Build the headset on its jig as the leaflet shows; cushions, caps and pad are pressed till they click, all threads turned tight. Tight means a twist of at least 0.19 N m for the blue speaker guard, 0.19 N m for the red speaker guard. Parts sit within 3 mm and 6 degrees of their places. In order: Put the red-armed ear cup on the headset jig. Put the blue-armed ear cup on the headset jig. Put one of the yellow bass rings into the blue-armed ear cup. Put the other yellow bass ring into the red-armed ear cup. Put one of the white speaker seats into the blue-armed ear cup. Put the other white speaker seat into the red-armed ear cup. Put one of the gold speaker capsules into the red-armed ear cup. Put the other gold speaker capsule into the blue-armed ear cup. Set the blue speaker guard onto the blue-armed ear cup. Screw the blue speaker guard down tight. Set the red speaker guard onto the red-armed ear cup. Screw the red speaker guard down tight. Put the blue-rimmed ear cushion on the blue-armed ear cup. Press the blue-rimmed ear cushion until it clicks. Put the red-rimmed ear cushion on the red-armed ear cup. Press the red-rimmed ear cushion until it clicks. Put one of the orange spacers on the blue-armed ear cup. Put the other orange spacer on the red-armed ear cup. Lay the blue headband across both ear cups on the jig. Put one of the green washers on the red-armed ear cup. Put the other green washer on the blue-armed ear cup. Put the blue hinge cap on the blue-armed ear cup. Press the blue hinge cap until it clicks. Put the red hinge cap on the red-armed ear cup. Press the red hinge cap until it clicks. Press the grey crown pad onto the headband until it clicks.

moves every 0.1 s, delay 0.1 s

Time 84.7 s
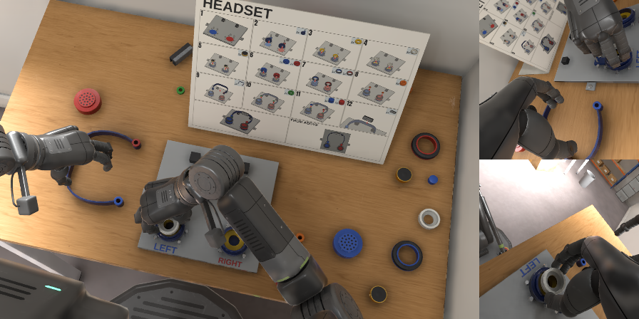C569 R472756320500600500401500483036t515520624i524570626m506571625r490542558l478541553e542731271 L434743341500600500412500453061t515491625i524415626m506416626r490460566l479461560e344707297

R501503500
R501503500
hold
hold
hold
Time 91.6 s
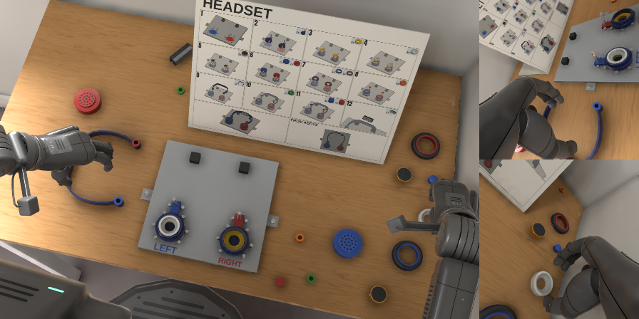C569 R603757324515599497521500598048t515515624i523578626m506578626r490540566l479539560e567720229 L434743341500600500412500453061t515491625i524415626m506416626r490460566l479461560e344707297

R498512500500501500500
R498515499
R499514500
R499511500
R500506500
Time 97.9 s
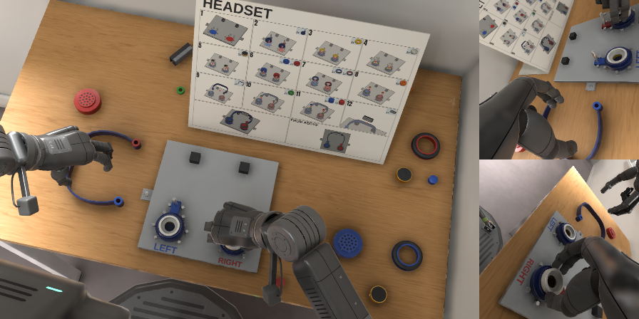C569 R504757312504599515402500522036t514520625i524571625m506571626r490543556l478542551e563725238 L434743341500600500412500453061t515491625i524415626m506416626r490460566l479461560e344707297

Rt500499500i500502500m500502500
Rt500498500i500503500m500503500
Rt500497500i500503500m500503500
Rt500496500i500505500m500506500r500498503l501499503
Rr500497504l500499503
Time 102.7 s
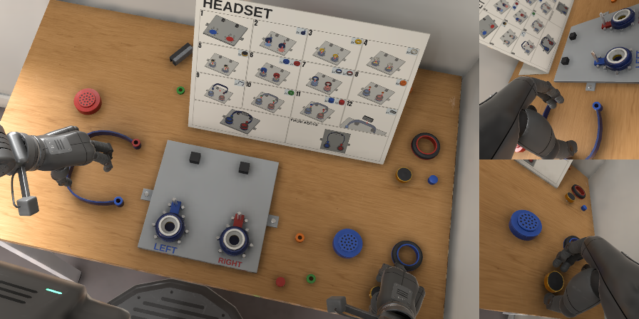C569 R573763286500600500546500589042t515518625i524575625m506576625r490540566l479539560e534723193 L434743341500600500412500453061t515491625i524415626m506416626r490460566l479461560e344707297

Rt500505500i500495500m500496500
hold
Rt500505500i500495500m500496500
Rt500505500i500495500m500496500
Rt500505500i500495500m500496500
Rt500505500i500495500m500496500
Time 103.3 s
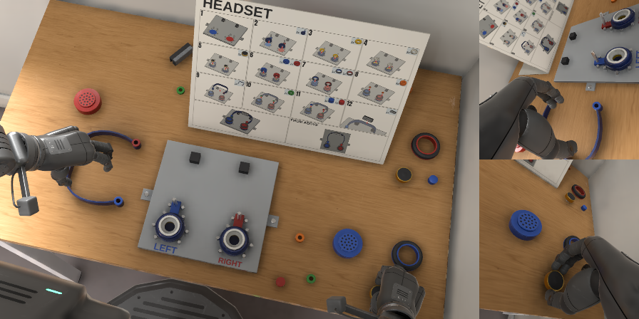C569 R573763286500600500546500589028t515525625i524567626m506569625r490540566l479539560e534723193 L434743341500600500412500453061t515491625i524415626m506416626r490460566l479461560e344707297

Rt500500499i500499500m500496500
Rm500495500
Rt500505499i499497499m500499500
Rt501511498i499495499m500499499r500500498l500500498
Ri499496499m500500499r500500497l501500497
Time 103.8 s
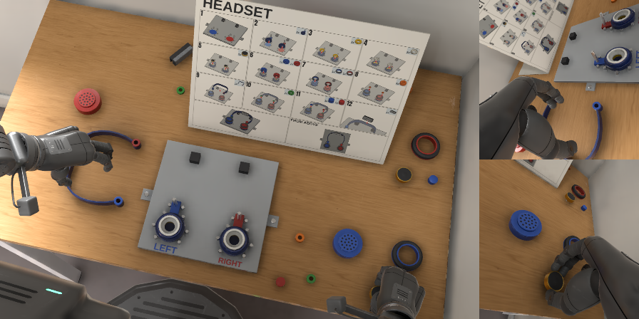C569 R573763286500600500546500589026t515526624i524567625m506567625r490540566l478539559e534723193 L434743341500600500412500453061t515491625i524415626m506416626r490460566l479461560e344707297

Rt501508499
R500493501m500497499r500500497l501501497
R500482501i500495499r500500497
R495471504499498500500l500500498
R486463508499494500500r500500497l500500498
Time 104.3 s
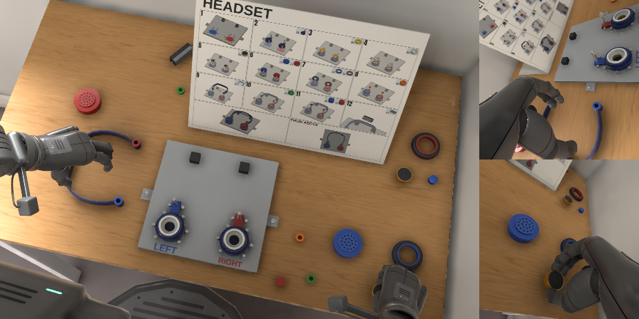C569 R571755287500600500544500590026t515526625i524567626m506568625r490540561l479540555e536722193 L434743341500600500412500453061t515491625i524415626m506416626r490460566l479461560e344707297

R475466515500487500500t501508498i499495499
R463477522500477500500r500501498l500501498
R455489526500470500500t501509498r500501498
R452495527500468500500i499494499
R450498526500468500500t501509498m500496499r500501498l500501499
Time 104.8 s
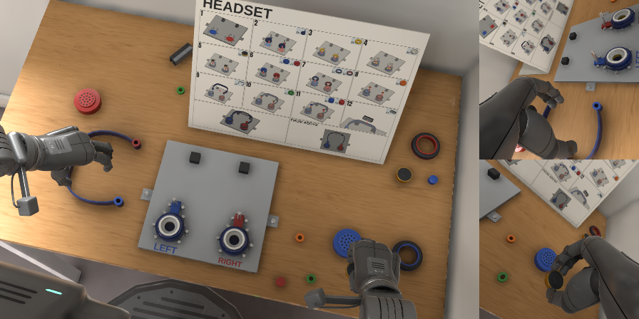C569 R551747298501600500502500600025t515527624i524567626m506568625r490541558l478541553e550719199 L434743341500600500412500453061t515491625i524415626m506416626r490460566l479461560e344707297

R449500524500468501500l500501499e527502531
R447501521500467501500i499494498l500501499e523504535
R447500518500467501500r500501499
R447500516500468501500
R447500514500469501500
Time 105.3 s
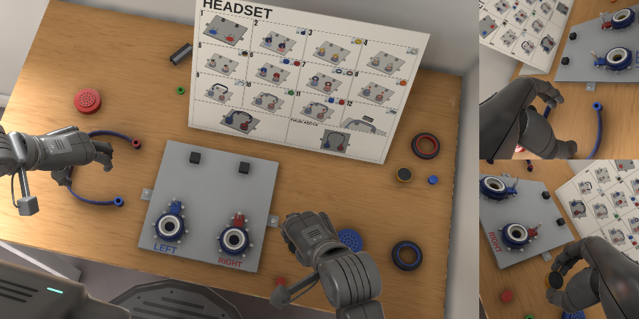C569 R525747308501600499448501585025t515527624i524567625m506567625r490542557l478542551e563721217 L434743341500600500412500453061t515491625i524415626m506416626r490460566l479461560e344707297

R451500512500472501500e501512543
R456501510500475501500e495514540
R463503509500479501500e492512534
R471505507500483501500e492510527
R481506505500489501500
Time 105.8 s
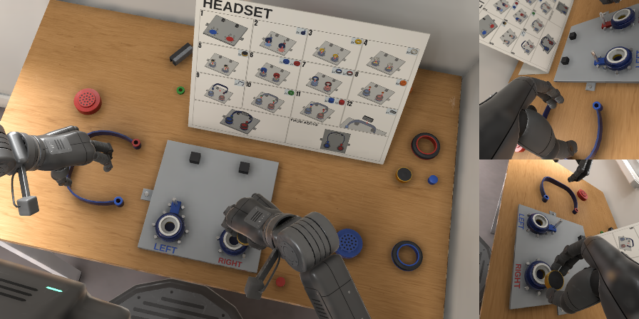C569 R507748312501600499421501561025t515527624i524567625m506567625r490542556l478542551e561726236 L434743341500600500412500453061t515491625i524415626m506416626r490460566l479461560e344707297

R490509502500494501500
R497507501
R500504500
hold
hold
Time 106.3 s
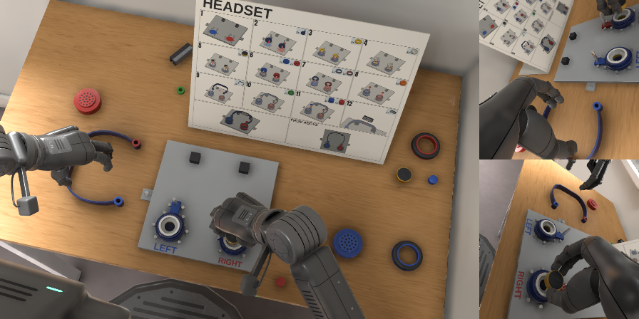C569 R504751312500600499418500557025t515527624i524567625m506567625r490542556l478542551e560728237 L434743341500600500412500453061t515491625i524415626m506416626r490460566l479461560e344707297

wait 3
R501499501
hold
hold
R501500500
hold
hold
R500501500
R500503500
R500504499
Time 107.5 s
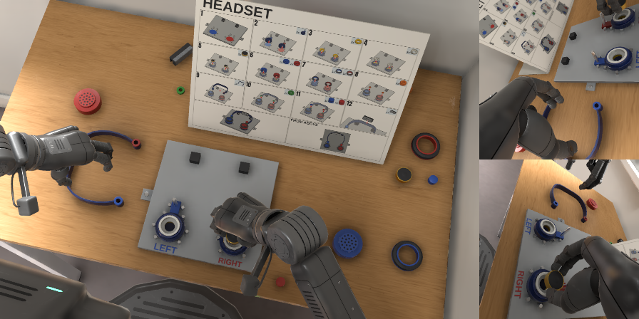C569 R504752312500600499418500557025t515527624i524567625m506567625r490542556l478542551e560728237 L434743341500600500412500453061t515491625i524415626m506416626r490460566l479461560e344707297

R501505499
R501506500
R500506500501500500500
R500505500
R500505500
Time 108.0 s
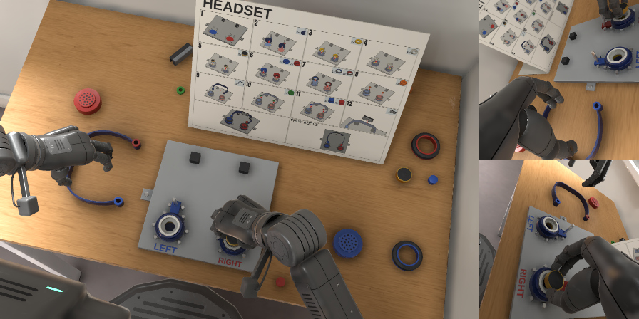C569 R504755312500600500418500557025t515527624i524567625m506567625r490542556l478542551e560728235 L434743341500600500412500453061t515491625i524415626m506416626r490460566l479461560e344707297

R501505501
R500505501
R500504501
R500503500
R501502500
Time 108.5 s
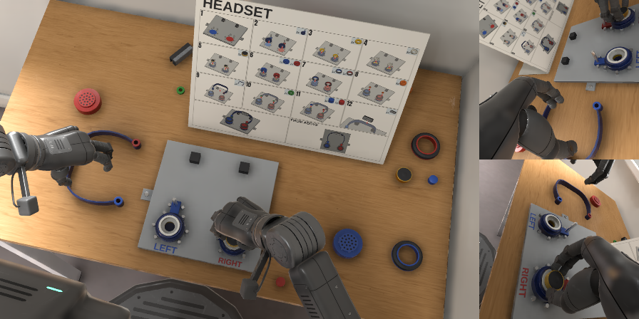C569 R504757312500600501418500557025t515527624i524567625m506567625r490542556l478542551e559728234 L434743341500600500412500453061t515491625i524415626m506416626r490460566l479461560e344707297

hold
hold
Rt501505499i500497499m500498499
Rt499500500i500499500m500499500
Rt500499500i500501500m500501500
Rt500498500i500502500m500502500
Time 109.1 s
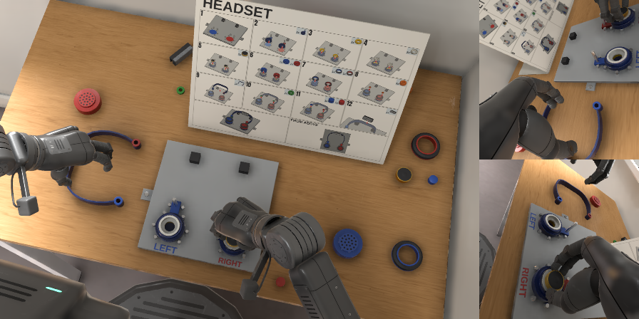C569 R504757312500600501418500557027t515525625i524567625m506567625r490542556l478542551e559728234 L434743341500600500412500453061t515491625i524415626m506416626r490460566l479461560e344707297

Rt500498500i500503500m500503500
Rt500498500i500504500m500504501
Rt500495500i500507500m500508501r500499502l501498502
Ri500508500m500509501r500498506l500499503
Ri500505500m500509501l500498505
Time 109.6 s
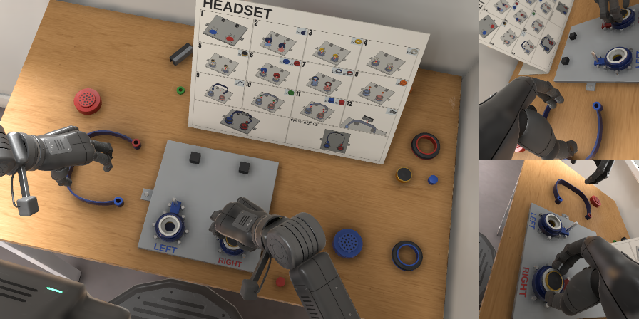C569 R504757312500600501418500557039t515520625i524574625m506574625r490541559l478540553e559728234 L434743341500600500412500453061t515491625i524415626m506416626r490460566l479461560e344707297

Ri500501500m500503500
Ri500499500m500498500r500500502
Ri500498500r500500502l501500502
Rm500497500r500500502
Rr500500502
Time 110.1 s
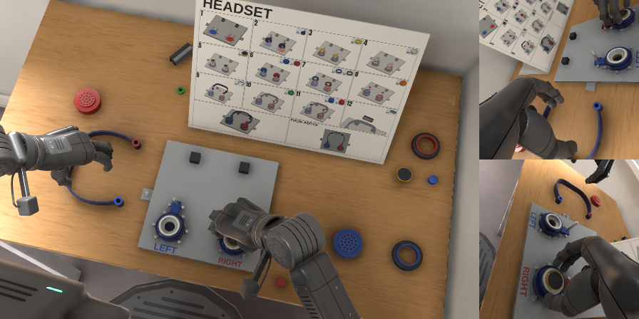C569 R504757312500600500418500557040t515519625i524574625m506574625r490540565l479540558e559728234 L434743341500600500412500453061t515491625i524415626m506416626r490460566l479461560e344707297

Rr500500502l500500502
R500498501
R502487501
R506477503499502500500
R522476510500511500500
R539482517500520500500e508494495
R550491520500526500500e505495490
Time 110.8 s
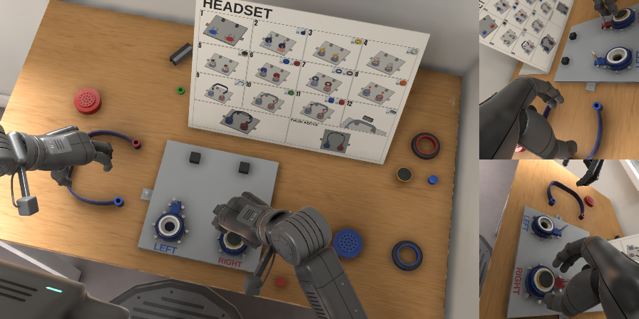C569 R510750315500600500424500565040t515519625i524574625m506574625r490540566l479539560e562726235 L434743341500600500412500453061t515491625i524415626m506416626r490460566l479461560e344707297

R554497522499529500500e502497490
R555500523500531500500
R554500523500531499500
R554500523500531499500
R555499523500530499500
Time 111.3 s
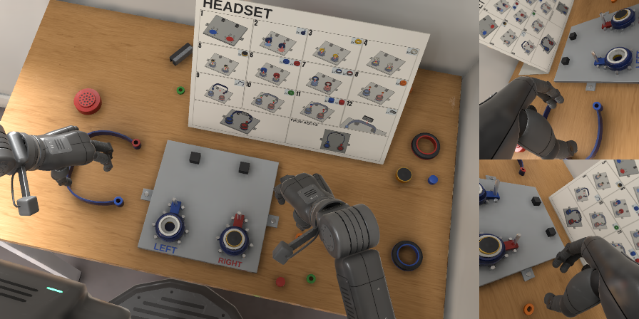C569 R537748325500600500466500594040t515519625i524574625m506574625r490540566l479539560e563725232 L434743341500600500412500453061t515491625i524415626m506416626r490460566l479461560e344707297

R555499523500530499500
R554500523500530499500
R553500523500530499500
R553500523500530499500
R554499523500530499500
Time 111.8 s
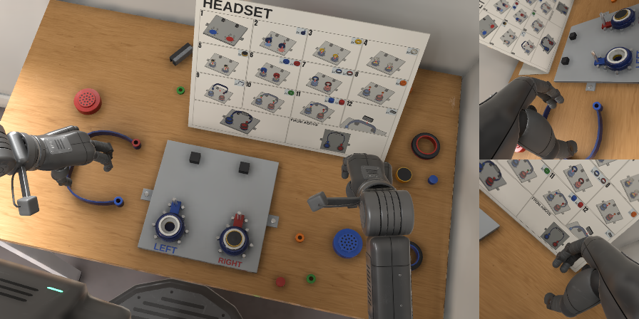C569 R565748336500600499519501598040t515519625i524574625m506574625r490540566l479539560e561727241 L434743341500600500412500453061t515491625i524415626m506416626r490460566l479461560e344707297

R552500522500530499500
R546502520500527499500
R539505517500523499500
R528511513500517499500
R518516508500512499500
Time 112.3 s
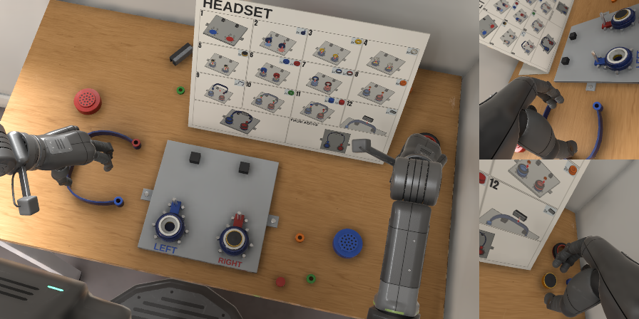C569 R589750346499600499561501579040t515519625i524574625m506574625r490540566l479539560e560726254 L434743341500600500412500453061t515491625i524415626m506416626r490460566l479461560e344707297

R507516504500506499500
R502512502
hold
R499502500
hold
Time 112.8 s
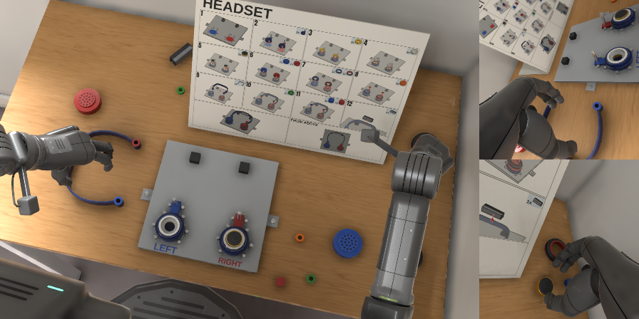C569 R592756347500600499567500574040t515519625i524574625m506574625r490540566l479539560e558727256 L434743341500600500412500453061t515491625i524415626m506416626r490460566l479461560e344707297

hold
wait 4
R499506498500501500500
R499513497
R499516498
R500513499501500500500
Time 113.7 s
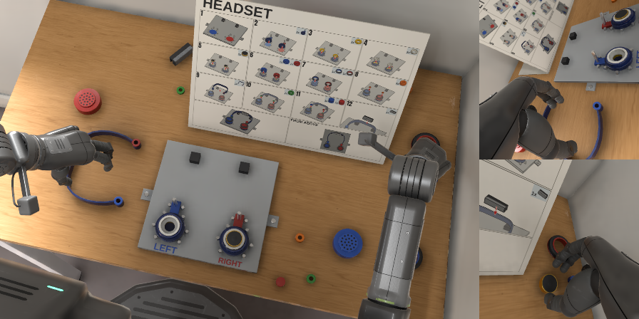C569 R592761347500600499568500574040t515519625i524574625m506574625r490540566l479539560e557729254 L434743341500600500412500453061t515491625i524415626m506416626r490460566l479461560e344707297

R500509500
R500506500
R500503500
hold
hold
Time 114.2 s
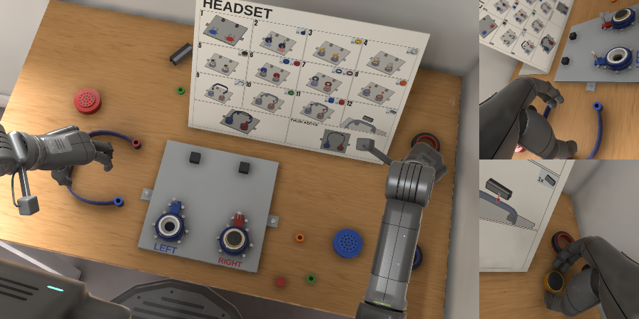C569 R592763347500600500568500574040t515519625i524574625m506574625r490540566l479539560e556729253 L434743341500600500412500453061t515491625i524415626m506416626r490460566l479461560e344707297

hold
Rt500506500i500495500m500495500
hold
Ri500495500m500495500
Rt500505500i500495500m500495500
Rt500505500i500495500m500495500
Rt500502500i500495500m500495500
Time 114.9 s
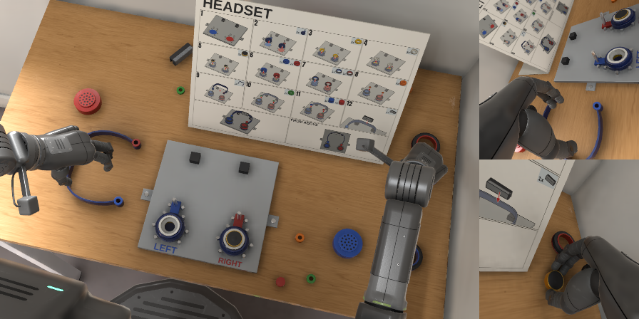C569 R592763347500600500568500574027t515525625i524567626m506567626r490540566l479539560e556729253 L434743341500600500412500453061t515491625i524415626m506416626r490460566l479461560e344707297

Rt501504499i499499500m500499499
Rt501509497i499498499m500498498r500500498l500500498
Rt501512497i499498499m500497498r500500497l501500497
Ri499495499m500495499
R500493500t500509499r500500497l501501497
